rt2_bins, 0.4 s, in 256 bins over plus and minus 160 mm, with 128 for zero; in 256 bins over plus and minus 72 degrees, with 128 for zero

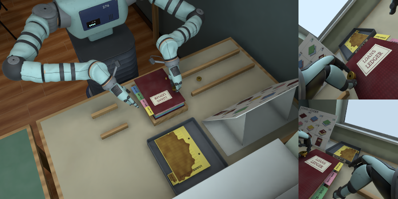R 533 -39 906, -1 50 -87, 100 0 0, 51, tips 13 -4 105, 12 82 106, 5 37 62. L 553 161 877, 0 1 -100, -100 0 0, 11, tips 13 -22 104, 13 -55 105, 5 -38 52. Base. Camera 1136 -219 1809, -52 22 -83, 46 89 -5

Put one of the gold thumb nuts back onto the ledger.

0 128 128 128 128 128 128 95 128 128 128 128 128 128 128 128 128 128 128 126 128 128 128 255 128 128 128 128 129 127 128 128 128 128 128 128
